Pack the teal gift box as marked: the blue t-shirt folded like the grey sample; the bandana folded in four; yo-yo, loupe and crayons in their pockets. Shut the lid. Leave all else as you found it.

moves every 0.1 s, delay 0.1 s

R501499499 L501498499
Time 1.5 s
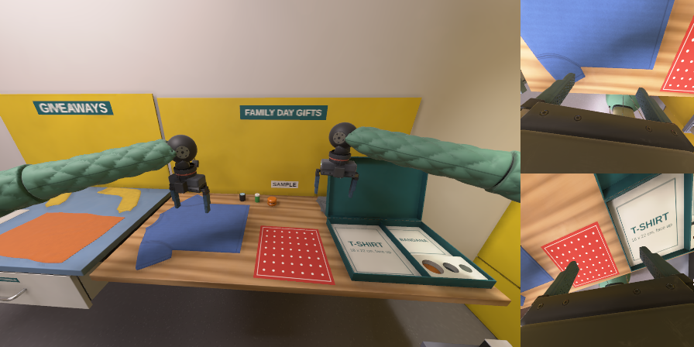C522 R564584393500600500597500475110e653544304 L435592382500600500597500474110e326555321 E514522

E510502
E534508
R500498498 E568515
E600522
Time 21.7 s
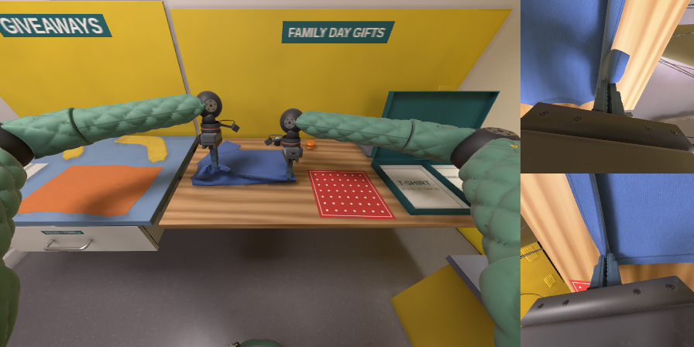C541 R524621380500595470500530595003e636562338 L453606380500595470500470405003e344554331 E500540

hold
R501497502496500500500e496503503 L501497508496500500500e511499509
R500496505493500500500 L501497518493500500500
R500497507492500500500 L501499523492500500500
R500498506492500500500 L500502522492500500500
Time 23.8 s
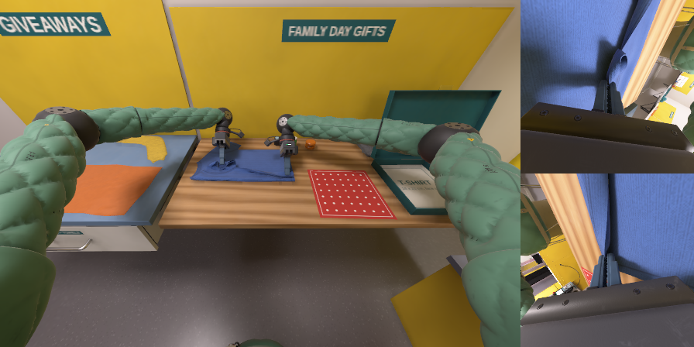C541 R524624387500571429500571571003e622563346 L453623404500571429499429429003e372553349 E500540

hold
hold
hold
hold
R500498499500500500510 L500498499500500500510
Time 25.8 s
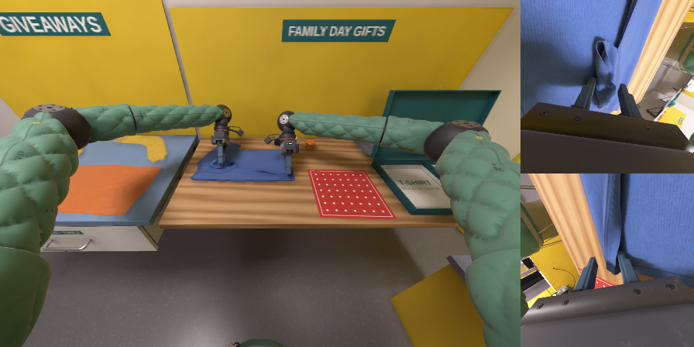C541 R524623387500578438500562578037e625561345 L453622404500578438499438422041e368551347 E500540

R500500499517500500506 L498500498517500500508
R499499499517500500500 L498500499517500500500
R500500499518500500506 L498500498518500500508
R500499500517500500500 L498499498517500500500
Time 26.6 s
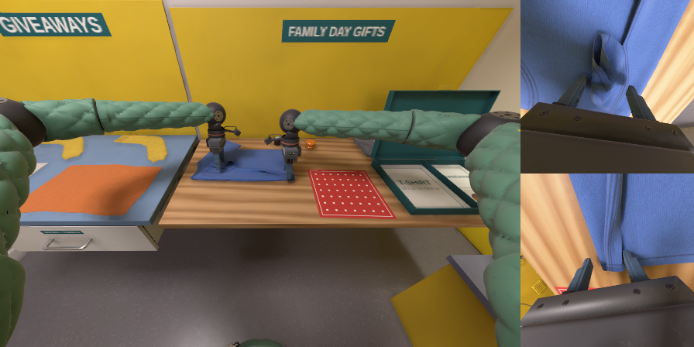C541 R524624387501598483501517598055e635552339 L451623404500598482499482402072e353543337 E500540

R501501503512500500500 L499503503512500500500
R500501504507500501500 L499502506507500500500
R501501506503500500500 L500500509
R500501510 L500499513
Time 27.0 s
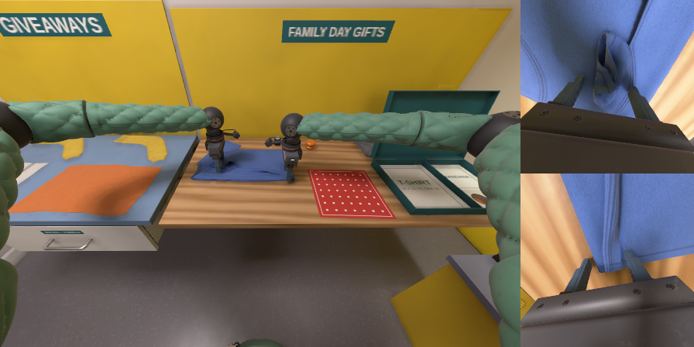C541 R524624389500600499500501600060e638552337 L451625406500600499499499400080e350543335 E500540

R500500513 L500499517e514501511
R500499515 L500498520e515502512
R500498516 L501497522e515505512
R500498517 L501498524e518507514
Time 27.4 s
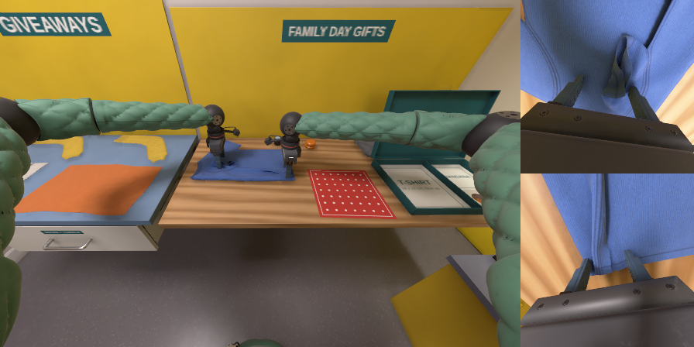C541 R524625394501600500501500600060e636552338 L451625413500600499500499400080e353543337 E500540

R500500517 L500499524e517507513
R500499517 L500498524e516506512
R500498516 L500498522e517505512
R501499514 L500499519
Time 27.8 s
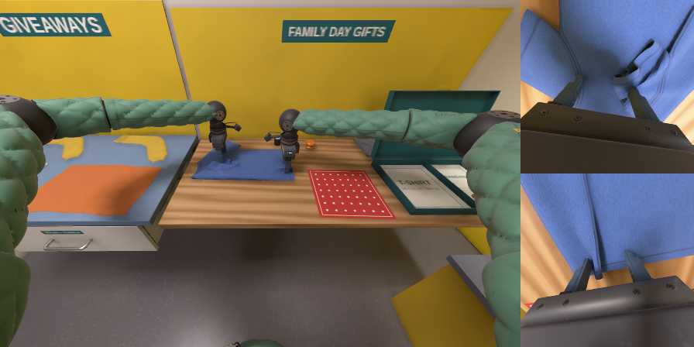C541 R524626402501600500500500600060e633553340 L451625424500600499500499400080e358544341 E500540

R501499512 L500499516
R500498508 L500498511
R499498504 L500498507
R499498502
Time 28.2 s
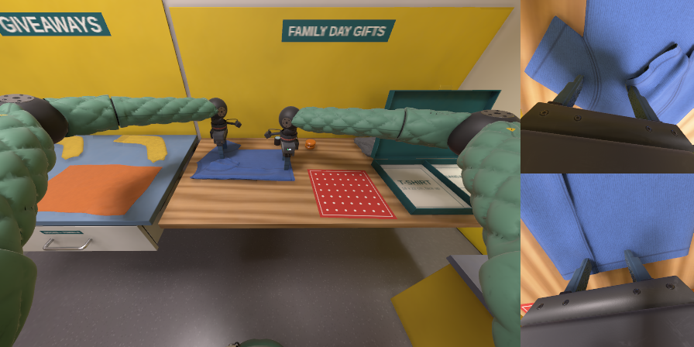C541 R524625407501600500501500600060e631553341 L451625431500600499500499400080e362544343 E500540

R500498500
hold
hold
R500495502500500501495 L501495502501500500493
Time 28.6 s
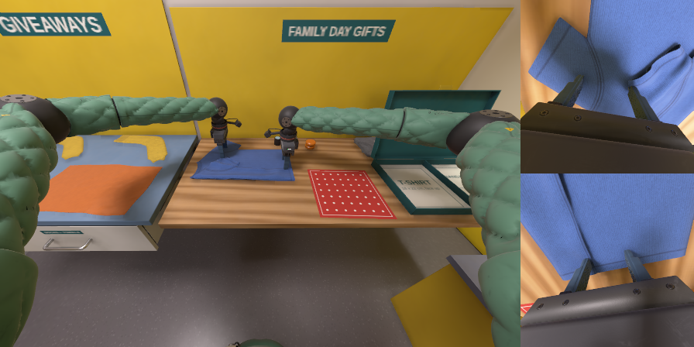C541 R524625408501600500501500600060e631553342 L451625432500600499500499400080e362544344 E500540

R500492506500500501490 L501492504500500500486
R500490510 L501490507500500500500
R500491514500500499495e486498509 L502491511500500500482
R501493523e484500510 L502494518
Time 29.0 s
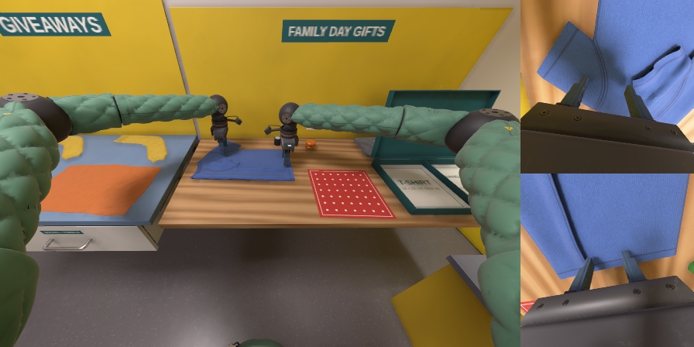C541 R524623412500600500500500600045e630552342 L451622435500600500500500400058e363544344 E500540

R501497530500500500495e479503513 L503498524500500500492
R501502537e475507515 L504501530
R501501541501500500495e474508515 L504500533501500500491
R501501536e476508513 L503501528
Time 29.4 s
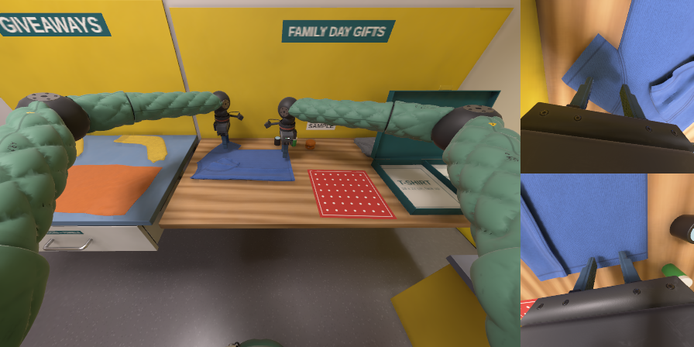C541 R525623426500600499501501600035e624552346 L452622446500600499500499400040e371545349 E500540

R501501526 L502501521
R500504514 L501503511
R500505505 L501504504
R500507501 L500507500
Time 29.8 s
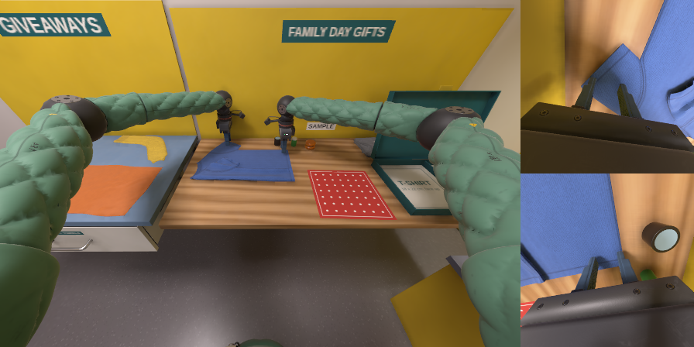C541 R525625436500600500501500600035e617554349 L453625454500600500500500400040e378547352 E500540

R500508500 L500508499
R500508500 L500507500
R500505500 L500505500
R500502499
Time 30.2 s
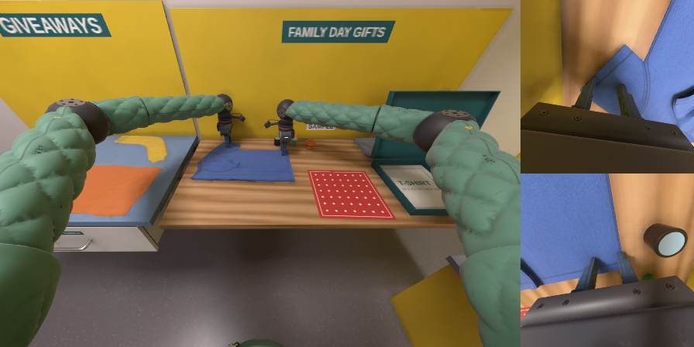C541 R525628436500600500501500600035e617556350 L453628454500600500500500400040e379550353 E500540

hold
hold
hold
R500502498500500500494 L500502497500500500493
R500502497500500500490 L500502496500500500490
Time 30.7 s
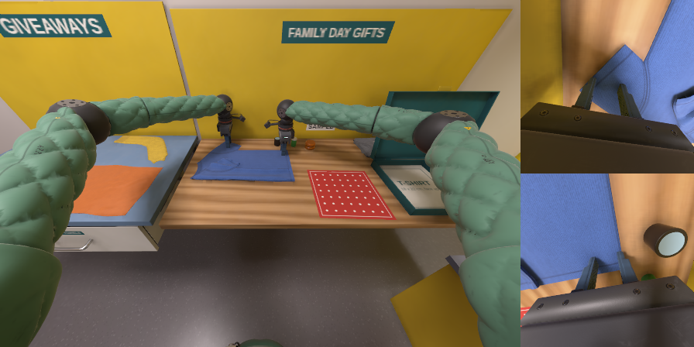C541 R525628436500600500501500600035e617556350 L453628455500600500500500400040e379550353 E500540

R500502496500500500490 L500502495499500500490
R500502495500500500490 L500502494499500500490
R500502495500500500492 L500502494
R500502495501500500490 L500502494500500500490
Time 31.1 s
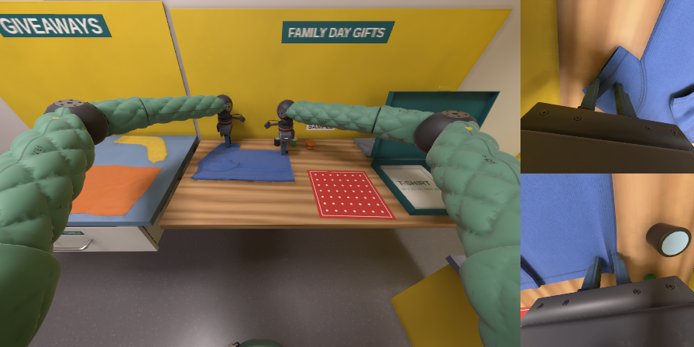C541 R525628435500600499501501600017e617556350 L453628453500600500500500400021e378550353 E500540

R500502495 L500502494500500500492
R500502495500500500496 L500502494500500500490
R500502495 L500502494
R501502495 L500502495499500500497e508504504
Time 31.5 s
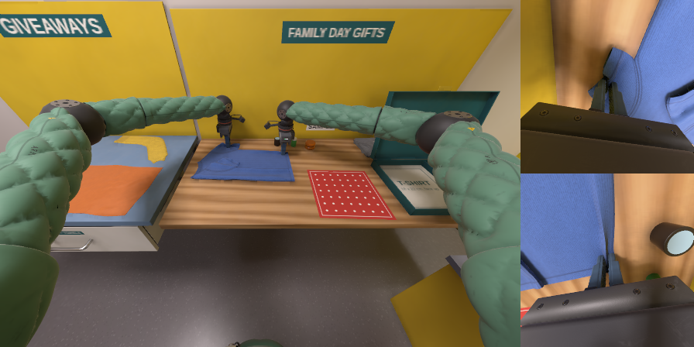C541 R525628434500600500500500600007e618556349 L453628452500600501500501400009e376550352 E500540

L500502496
R501502497e495503503
L499502497
hold
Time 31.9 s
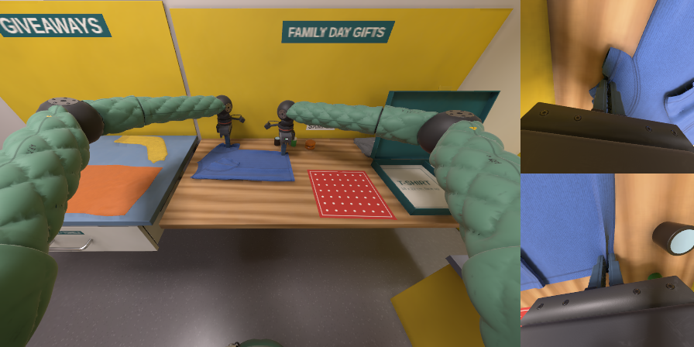C541 R525628433500600500500500600007e619556349 L453628451500600500500500400004e376549352 E500540

hold
L500502498
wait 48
R500499498503500500500 L500495497503500500500
R500497497506500500500 L500488496506500500500
R500495496508500500495 L500482494507500500500
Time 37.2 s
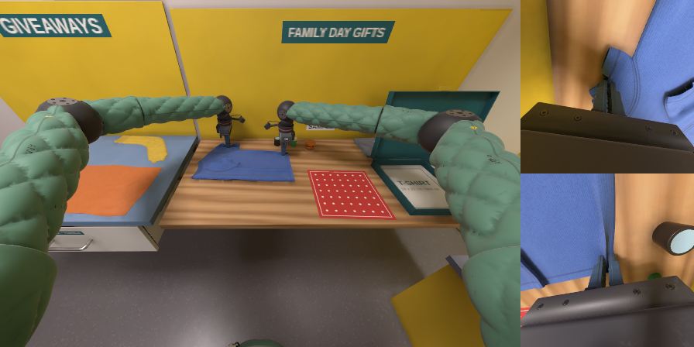C541 R525628433500600501500499600007e619555348 L453628450500600502500502400004e375548351 E500540

R500493496508500500500 L500480492507500500500
R501492496508500500500 L500480491508500500500
R501493496507500500500 L500482490508500500500
R500493496507500500500 L500484487507500500500e492493494
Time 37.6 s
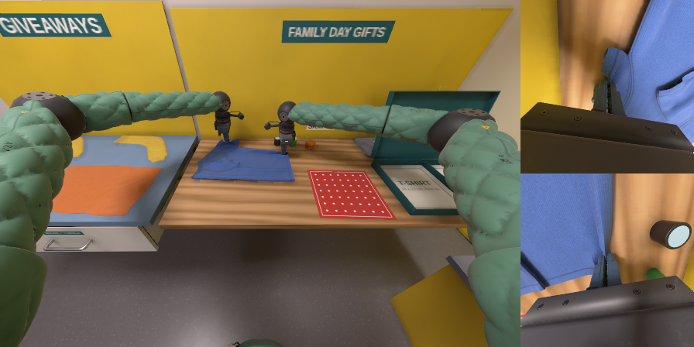C541 R525626432500599513500487599004e623554346 L453621448500599513500513401004e369544347 E500540

R499493496508500500500e503499498 L500485486507500500500
R500493495508500500500e503497498 L501485485507500500500
R501492494508500500500 L500485483508500500500
R501495493507500500500 L500488481508500500500
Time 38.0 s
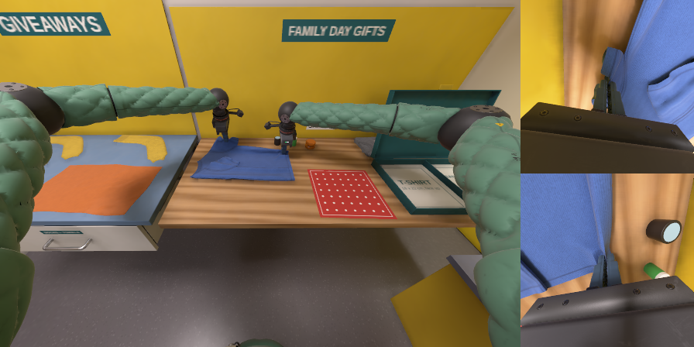C541 R525623430500597524500476597004e627551344 L453614442500597523500523403004e362538342 E500540

R500495494507500500500 L500490481507500500500
R500495494508500500500 L500491481507500500500
R500495493508500500500 L500492480507500500500
R501496493508500500500 L500494478507500500500
